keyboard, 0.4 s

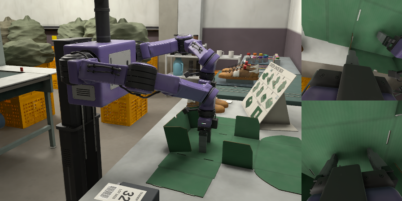R 219 493 1057, 0 100 0, -35 0 -94, 94. L 232 377 1228, -9 99 5, -36 1 -93, 0. Base. Camera 508, 0 28 96, 100 1 0

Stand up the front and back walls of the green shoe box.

L> d84 f3 s2 k3 l7
